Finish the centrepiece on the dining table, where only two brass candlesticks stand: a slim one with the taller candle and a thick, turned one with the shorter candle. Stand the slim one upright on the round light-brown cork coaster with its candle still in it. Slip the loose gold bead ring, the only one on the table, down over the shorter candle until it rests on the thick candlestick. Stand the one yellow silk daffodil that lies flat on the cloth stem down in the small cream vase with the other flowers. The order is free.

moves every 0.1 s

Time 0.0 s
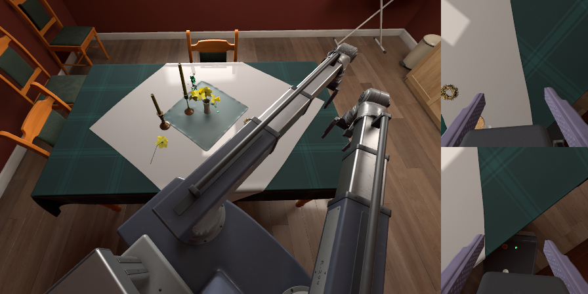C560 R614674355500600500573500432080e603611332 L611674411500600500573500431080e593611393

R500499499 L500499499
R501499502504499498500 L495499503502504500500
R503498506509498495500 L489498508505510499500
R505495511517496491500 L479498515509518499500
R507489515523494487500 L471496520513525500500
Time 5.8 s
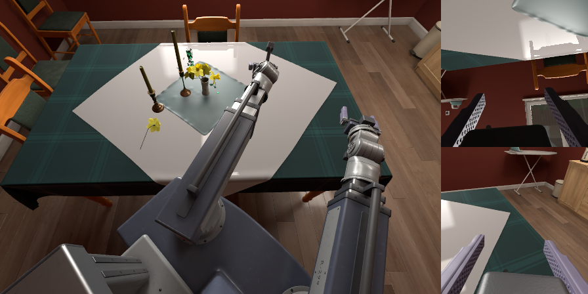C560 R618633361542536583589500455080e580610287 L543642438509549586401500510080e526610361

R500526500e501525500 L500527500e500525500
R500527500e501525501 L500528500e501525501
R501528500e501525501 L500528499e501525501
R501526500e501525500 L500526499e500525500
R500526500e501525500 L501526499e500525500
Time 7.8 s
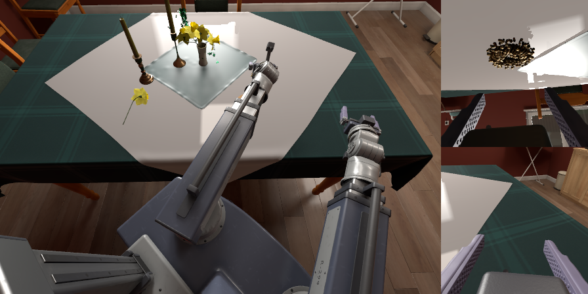C560 R618633362542535583589500455080e580610287 L543642438509549587401500510080e526610361

R500520500e500524499 L500520500e500524498
R500516500e500519499 L500516500e500519499
R501511500e501512499 L500511499e500512499
R501506499e501506500 L500506500e500506500
hold
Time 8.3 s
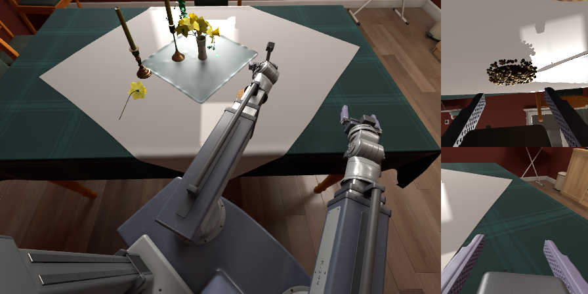C560 R618632361543534584589500455080e580611287 L543641438509548587401500510080e526611361

hold
R500499500
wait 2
R500501500 L500501499
R500505500e500506500 L500505499e500506500
R500510500e500511500 L500510499e500511500
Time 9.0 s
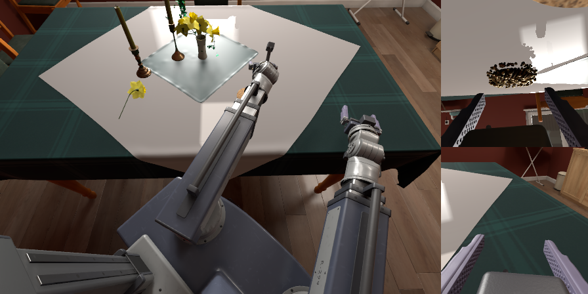C560 R618632362543534584589500455080e580610287 L543641438509548587401500510080e526610361

R500511500e500512500 L501511500e501512500
R500507499 L501507500
hold
hold
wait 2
L500502501499500500500
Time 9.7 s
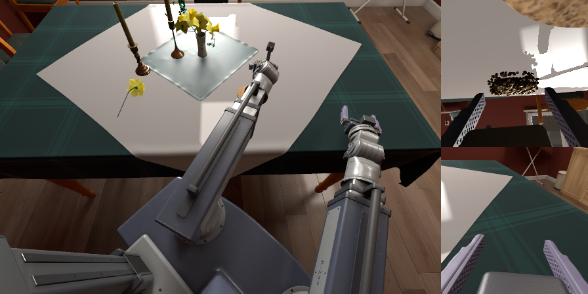C560 R618632361543534584589500455080e580611287 L543641438509548587401500510080e526611361

L500504503498500501500
L501506505497500501500
L501508506496500500500
L501508506496500500500
L501507505496500500500
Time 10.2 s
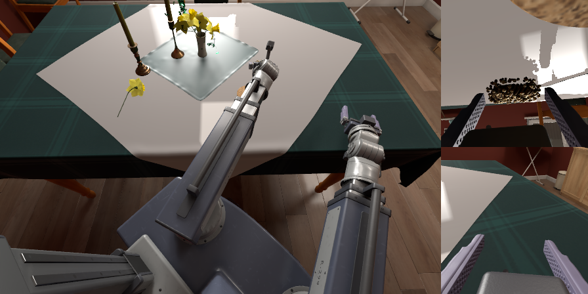C560 R618632361543534584589500455080e580611287 L543644440509552585401500510080e527611365

L501505504497500501500
L500504503498500500500
hold
hold
hold
L500500499500500500460
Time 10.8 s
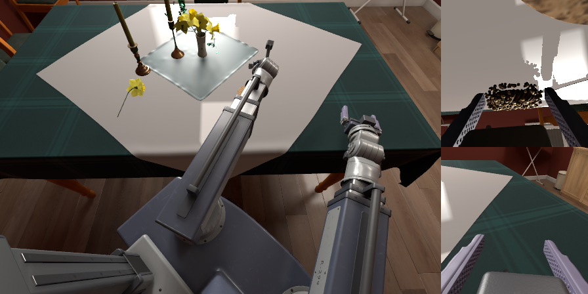C560 R618632361543534584589500455080e580611287 L543646441508556582401500510080e527611367

L500500500500500500460
L500499500500500500460
L500499500500500500460
L501499499500500500460
L501499499500500500460
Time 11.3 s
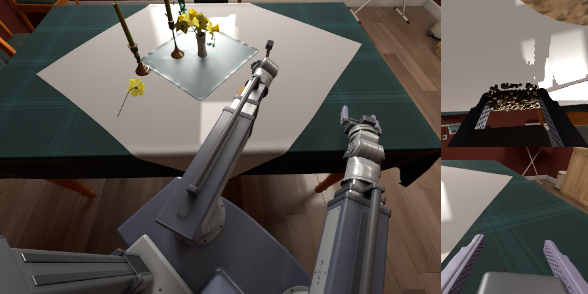C560 R618632361543534584589500455080e580611287 L543646441509556582401500510060e527611367

L500499500500500500490
L500499500500500500490
L500499500500500500490
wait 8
R500499500 L500498499
R500496500e501497500 L500495499e501497499
R500491500e501492500 L500490500e501492500
R500485500e501486500 L500485500e501486500
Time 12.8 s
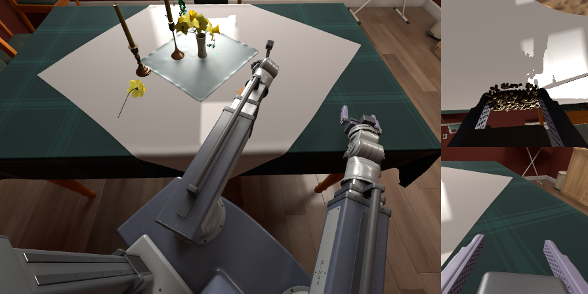C560 R618632362542534584589500455080e580611287 L543646441508556582401500510060e527611367

R500481500e501482500 L500481500e501482500
R500477500e500479500 L500477499e501479499
R500473499e500476499 L500472500e500476499
R500469499e500475498 L500469500e500475497
R500469499e500475498 L500468500e500475498
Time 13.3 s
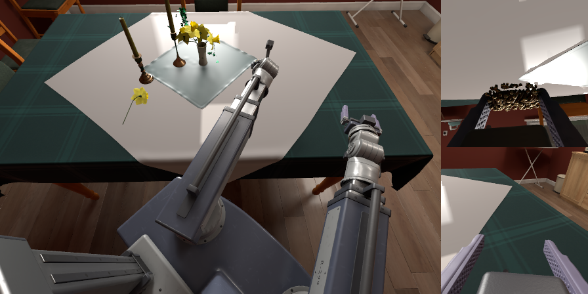C560 R618632361543533584589500455080e580612287 L543645441509555583401500510060e527612367

R500470500e500475499 L500469499e500475498
R501471500e501475500 L501470499499500501500e501475498
R500472500e501475500 L501471500e501475499
R500471500e500475499 L500470500e500475499
R500471500e500475499 L500471500e499475499
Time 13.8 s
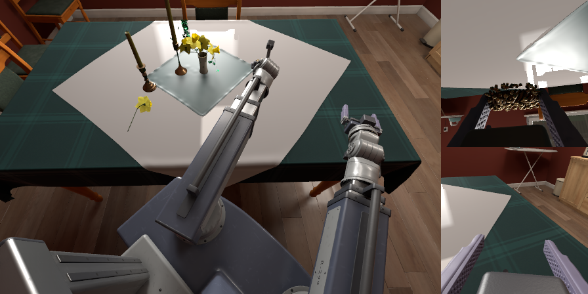C560 R618631362543532584589500455080e580612286 L543645441508554584401499510060e527612366

R500471499e500475499 L500471500e499475499
R500472499e501475499 L500471500e500475500
R500472499e500475499 L500471499e499475499
R500472500e501475500 L500471499e499475499
R501471500e501475500 L500471500e500475499
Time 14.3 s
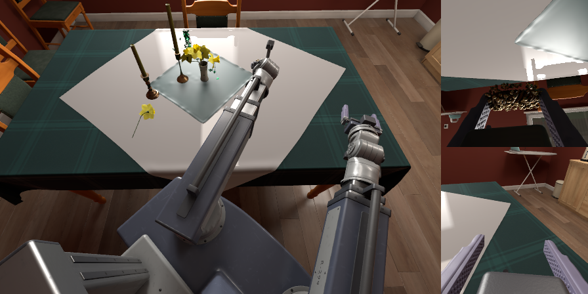C560 R618631361543532584589500455080e580612286 L543645441508554584401500510060e527612366

R500472500e501475500 L500471500e500475500
R500472500e500475500 L500471500e500475500
R500472500e500475500 L500472499e500475500
R500471499e501475499 L500471499e500475499
R500472499e501475499 L500472500e500475500
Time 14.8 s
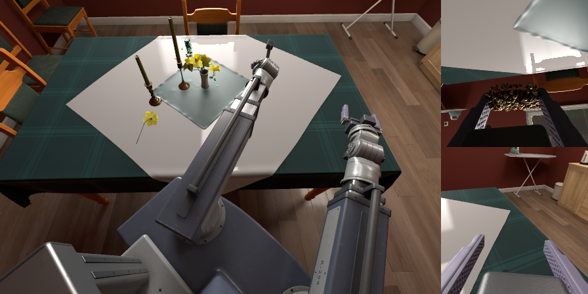C560 R618631362543532584589500455080e580611286 L543645441508554584401500510060e527611366

R500472499e501475499 L501472500e500475500
R501472500e501476500 L501471500e500476500
R501472500e501475500 L500471499e500475499
R500471500e500475500 L500470499e499475499
R500473499e500476500 L500472500e499476500
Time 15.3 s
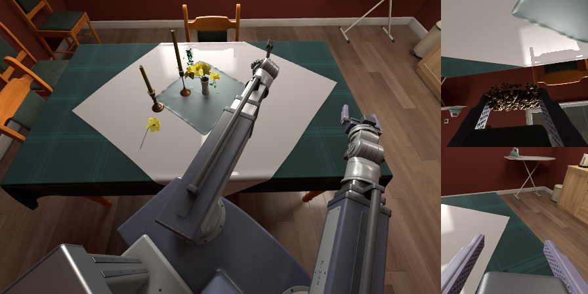C560 R618631362543533584589500455080e580611286 L543645441508554584401499510060e527611366

R500474500e500475500 L500474500e500475501
R500477500e501475501 L500477500e500475502
R500481500e501479501 L500481499e500479502
R500487499e501486500 L500487500e500486501
R500493499e501494499 L500493499e500494500
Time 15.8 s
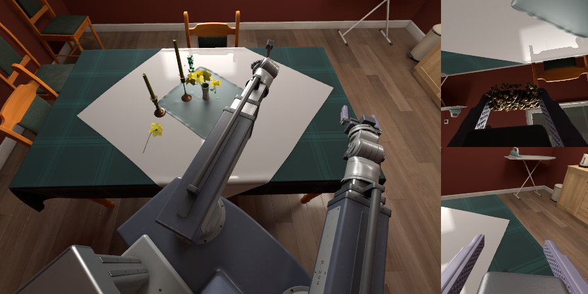C560 R618632362543534584589500455080e580611287 L543646441508556583401500510060e527611367

hold
hold
hold
L491499500500498499500
L479499499500497499500
L464499498500494499500
